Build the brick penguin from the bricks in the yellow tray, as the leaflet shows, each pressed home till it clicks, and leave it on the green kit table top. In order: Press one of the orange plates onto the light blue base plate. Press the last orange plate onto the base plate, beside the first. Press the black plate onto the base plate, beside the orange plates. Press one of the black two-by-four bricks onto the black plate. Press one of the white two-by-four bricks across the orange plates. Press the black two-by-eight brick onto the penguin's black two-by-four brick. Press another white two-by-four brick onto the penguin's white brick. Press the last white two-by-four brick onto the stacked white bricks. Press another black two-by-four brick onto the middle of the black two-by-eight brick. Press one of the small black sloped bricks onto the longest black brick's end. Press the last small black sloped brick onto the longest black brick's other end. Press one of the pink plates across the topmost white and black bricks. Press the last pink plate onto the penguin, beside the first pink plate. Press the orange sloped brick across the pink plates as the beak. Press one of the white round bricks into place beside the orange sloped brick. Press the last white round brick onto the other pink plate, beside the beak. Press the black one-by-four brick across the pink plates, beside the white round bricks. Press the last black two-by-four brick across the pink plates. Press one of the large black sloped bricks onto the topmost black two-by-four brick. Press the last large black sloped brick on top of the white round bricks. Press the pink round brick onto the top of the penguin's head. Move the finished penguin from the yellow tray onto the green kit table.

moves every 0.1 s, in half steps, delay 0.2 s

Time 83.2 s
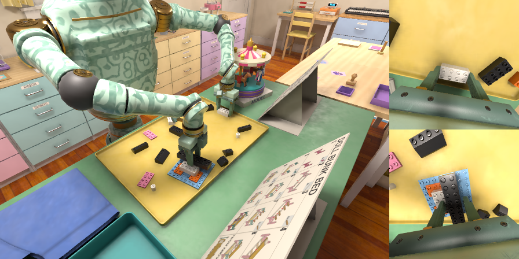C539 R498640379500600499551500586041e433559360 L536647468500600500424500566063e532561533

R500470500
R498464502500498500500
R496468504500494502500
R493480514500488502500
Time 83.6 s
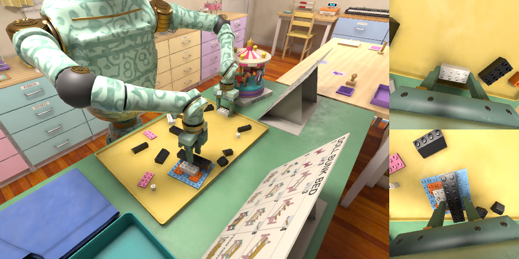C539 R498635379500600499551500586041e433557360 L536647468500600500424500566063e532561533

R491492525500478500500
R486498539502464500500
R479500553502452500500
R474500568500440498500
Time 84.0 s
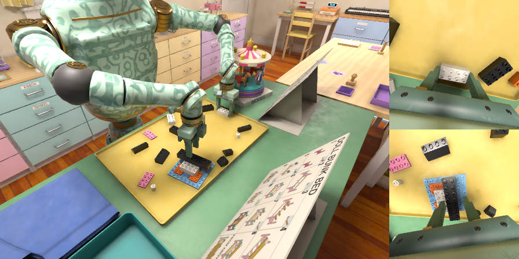C539 R496632383500600500539501592041e433554359 L536647468500600500424500566063e532561533

R470500578500430498505e509500510
R467500584500426500500
R467500586500422500500
R467502586500422500500 L496496492
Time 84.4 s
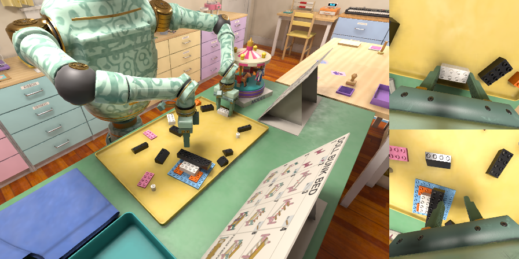C539 R491632396500600500500500600046e434555360 L536647468500600500424500566063e532561533

R467504586500422500500 L491488480500498500500
R465508586502422500500 L484476465
R465510586502422500500 L477468447500498500500e518496457
R465514586500422500500 L468466426500496500500
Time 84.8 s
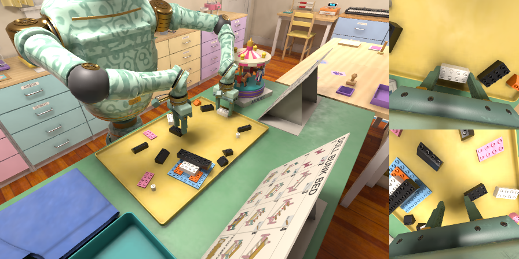C539 R484633416500600499439501579046e437557365 L534645465500600500424500565063e532561532

R467518586500422500500 L459466410500494500500
R469518584500424500500 L452466397500494500500
R468518580502428500500 L450466387500494500500
R470518572502436500500 L447466381500494500500
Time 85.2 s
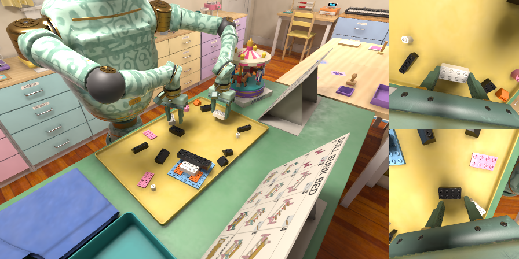C539 R477637435500600500405500532046e443562373 L527638448500600500422500562063e537561519

R475516559500446498500 L447466381500494502500
R483514545500460498500 L447470381500494500500
R488512531502472500500 L447478383498494500500
R493510516502484500500 L447488383498494500500
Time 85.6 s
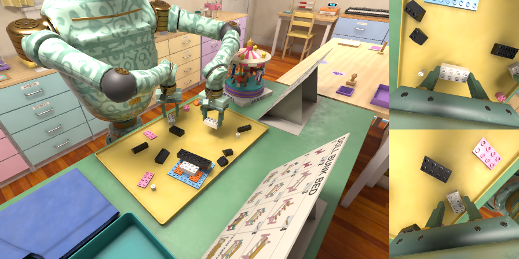C539 R471640449500600499401500486046e447568384 L516631422500600501419499559063e538562493

R496506508500494500500 L447496383498494500500
L450500387498494500500
R500500500500500500500 L452500391498494500500
L456500402498494500500
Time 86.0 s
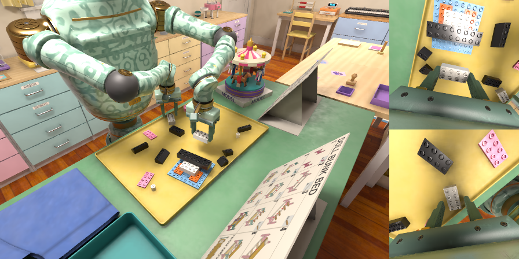C539 R470642453500600500403500476046e448570387 L506629400500600501417499555063e530561467

L463502418498496498500
L475506439498498498500
L482510457498498500500
L493522476498498500500
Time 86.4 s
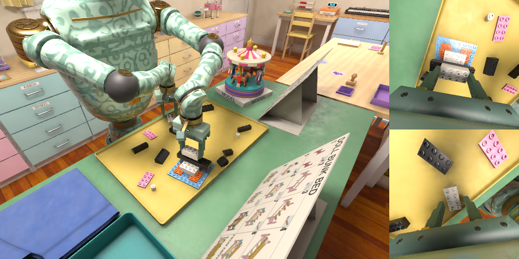C539 R470642453500600500403500476046e448570387 L496629377500600501414499552063e515562447

L497532490
L500532498
L500522500
L500510502
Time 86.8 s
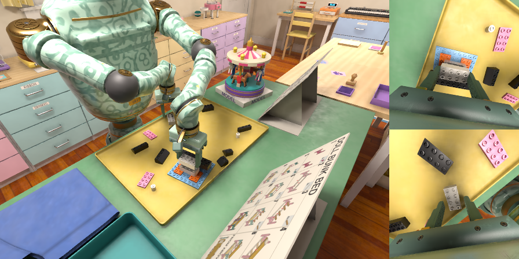C539 R470642453500600500403500476046e448570387 L494634372500600500414500551063e508565442

hold
hold
hold
hold
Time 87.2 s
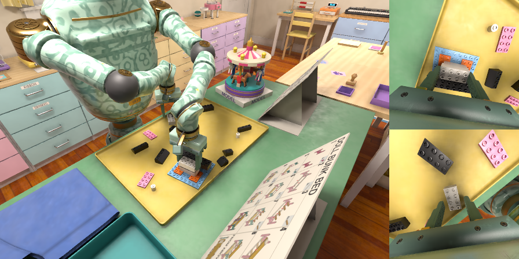C539 R470642453500600500403500476046e448570387 L495636372500600500414500551063e507567442

hold
hold
L498498502
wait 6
R502508500 L500502506
R504518498 L503506510500502498500
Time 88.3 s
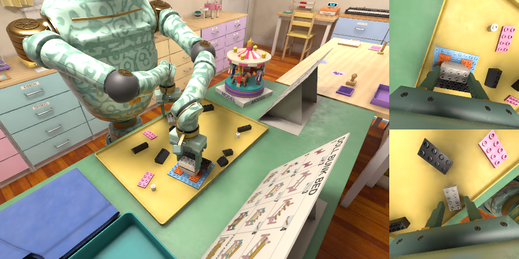C539 R470642453500600500403500476046e448570387 L494636373500600500414500551063e507567442

R504522498 L502506508
R500520500 L500504502
R498514500 L498506500
R500506500500500500460 L498508500
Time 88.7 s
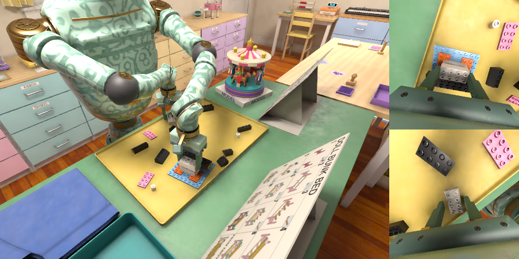C539 R471646452500600500403500476046e447572387 L495637374501600500414501552063e508567443

R500502500500500500460 L500510500
R500500500500500500460 L500516500
R500500500500500500490 L500522500
R500500500500500500490 L500526500
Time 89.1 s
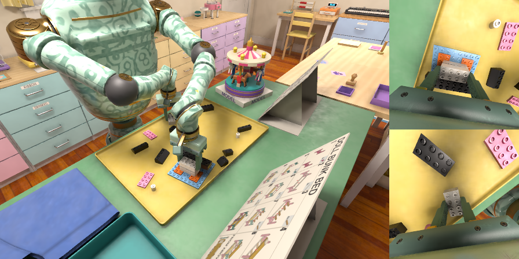C539 R470648452500600500403500476030e446573388 L495638374501600500414501552063e507568443

R500500500500500500490 L500522500
hold
hold
hold
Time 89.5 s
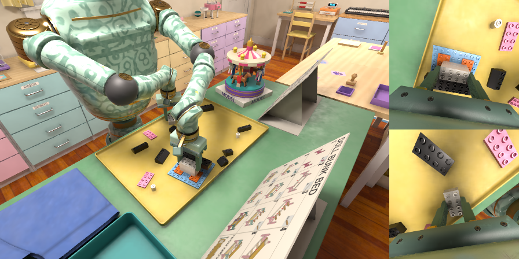C539 R470648453500600500403500476030e447573388 L495639374501600500414501552063e507569443

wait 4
R502500496
hold
R502500496
hold
hold
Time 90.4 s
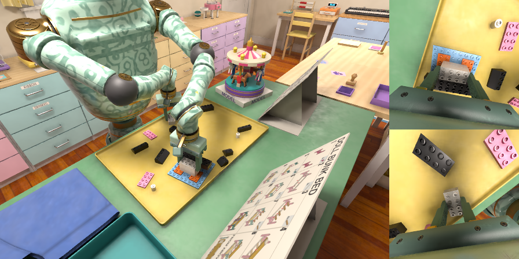C539 R470648452500600500403500476030e446573388 L495639374501600500414501552063e507569443

L500510500
L500502500500500500511
L500500500
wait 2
L498496502
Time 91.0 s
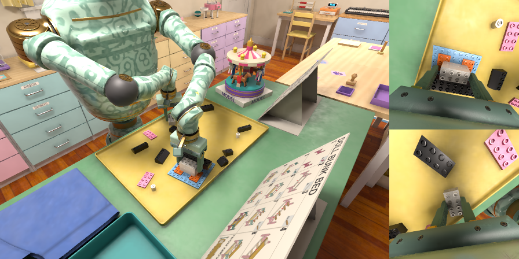C539 R471648452500600500403500476030e447573387 L495640374501600500414501551074e507569443

L498484500
L500470500
L502466502
L504470508500502500500
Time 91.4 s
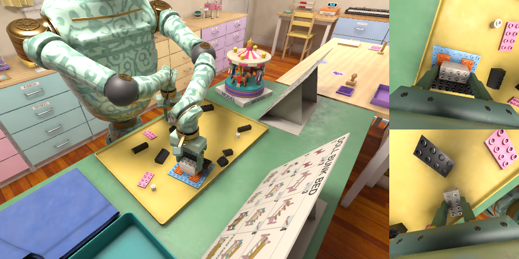C539 R471648452500600500403500476030e446573387 L495638374501600500414501552074e508568443

L515482521500504502500e527484519
L528492538500506502505
L543498560500508500500
R500498500 L554500577500512500500
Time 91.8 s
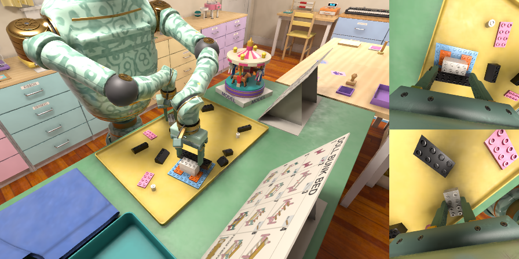C539 R471648452500600500403500476030e446573387 L496632376500600500415500553074e512564445

R500484498 L567500592502514500500
R502466494500498500500 L574500602502516500500
R505442480500494500500e503468476 L572500598500516500500
R510426463500488500500 L563502587500514500500
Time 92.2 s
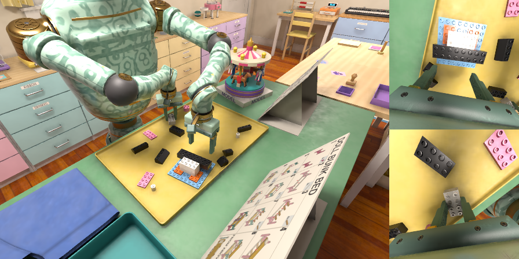C539 R471646452500600500403500476030e447572387 L508632391501600500420501559079e525564460

R517434441500482500500 L550506567502510500500
R522454421500478500500 L535510548502508500500
R526476400500474500500 L520516527
R532492386500468500500 L509516512
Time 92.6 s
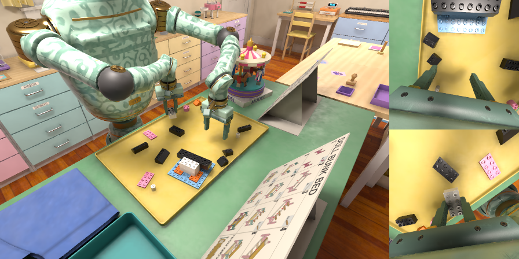C539 R473633444500600500405500468030e446564379 L521633410501600499426501567079e534564480

R533500378498466500500 L502510504
R533502378498466498500
R533502378500466498500
R533500378500466498500
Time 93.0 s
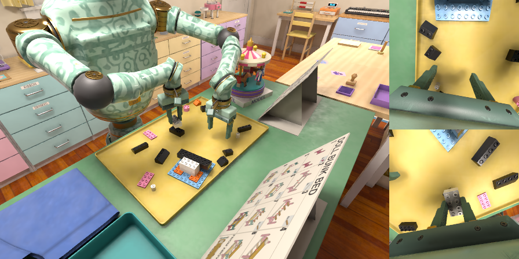C539 R480630420499600500415500448030e436562365 L524636414500600500427500569079e535565483

R535500380498466498500
R534500384498466498500
R528500396498470500500
R523500413500474500500
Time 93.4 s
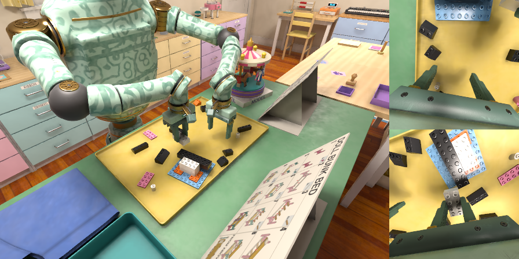C539 R487630394500600500430500428030e427564356 L524636414501600500427500569079e535565483

R518500433500480498500
R513502453498486498500
R509506475498492498500
R504510492
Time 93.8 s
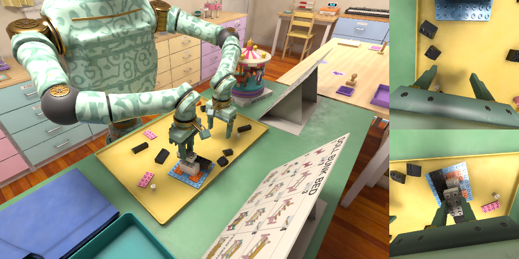C539 R492630375499600501445500416030e424565354 L524636414501600500427500569079e535565483

R500508498
R500502500
hold
hold
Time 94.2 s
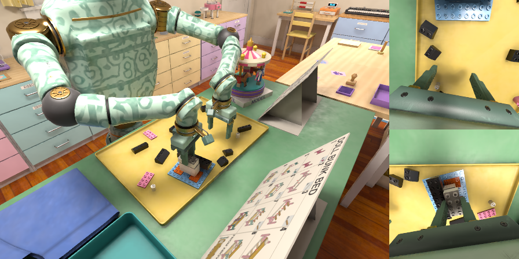C539 R493632371500600500449500414030e424567354 L524636414501600500427500569079e535565483

hold
hold
R498498504
hold
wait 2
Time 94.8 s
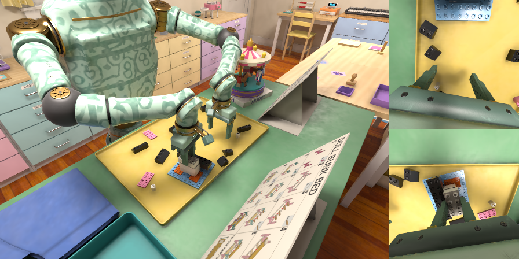C539 R493631371500600500448500414030e424566355 L524636414501600500427500569079e535565483

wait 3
R502502506
R503504510500498500500
R502506508
R500504502
R500506500
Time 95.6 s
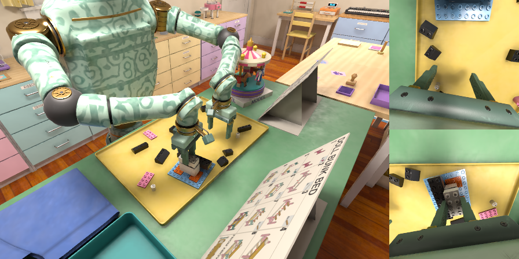C539 R494632372500600500449500414030e425567355 L524636414501600500427500569079e535565483

R498508500
R498510502
R498516500
R498522500
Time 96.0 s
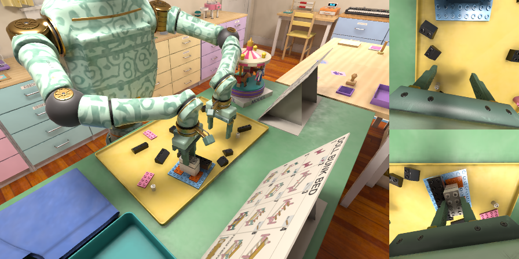C539 R494633373500600500449500414030e425568356 L524636414501600500427500569079e535565483

R498528500
R498526500
hold
hold
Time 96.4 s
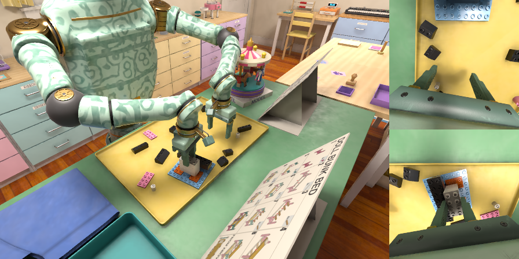C539 R494634372500600500449500414031e425568356 L524635414501600500427501569079e535565483

hold
R498508502 L500500508500496500500
R498500502500500502511 L497500522500490500500
R498498502 L494500542500480500500
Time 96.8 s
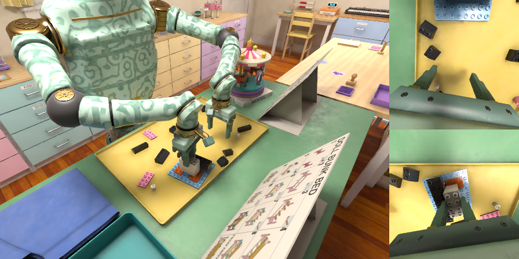C539 R494635372501600500449500414030e425569356 L524636414501600500427501569079e535565483

R498496502 L492498563500470502500
R498482500 L487498587500460502500
R498464498 L486500605502450500500
R492440494 L485502619502444500500
